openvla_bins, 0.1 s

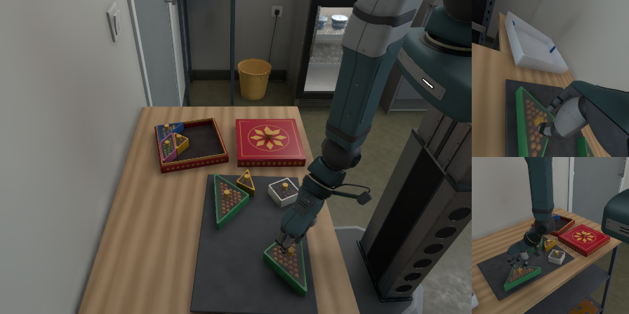R 126 196 751, -6 73 68, -74 42 -52, 14, tips 15 26 124, 15 68 126, 6 43 74. Base. Camera 1564, 2 -74 -67

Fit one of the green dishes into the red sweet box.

128 131 130 128 128 128 38 128 128 128 128 128 128 128 128 128 128 128 128
